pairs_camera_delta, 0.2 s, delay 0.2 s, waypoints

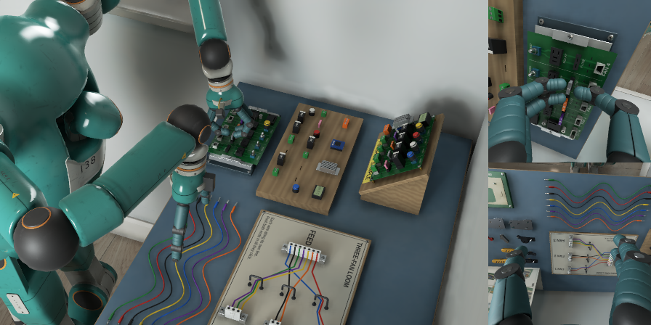R -101 112 1488, -5 73 68, 24 -65 72, 126, tips 0 -75 146, 12 74 147, -12 74 147. L -28 -68 2014, 17 77 61, -97 3 23, 9, tips 0 14 130, 12 -13 130, -12 -12 130. Base. Camera 1357, 5 -73 -68

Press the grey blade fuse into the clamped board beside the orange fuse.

R: position x=+0 y=+0 z=+1 | L: position x=+1 y=+0 z=-2 rotation rx=+1.8 ry=+7.3 rz=+6.4 grip=-1 thumb thumb_x=+0 thumb_y=+0 thumb_z=-1 index index_x=+0 index_y=+0 index_z=+0 middle middle_x=+0 middle_y=+0 middle_z=+0 | base forward=+0 left=+0 turn_left=+0.0
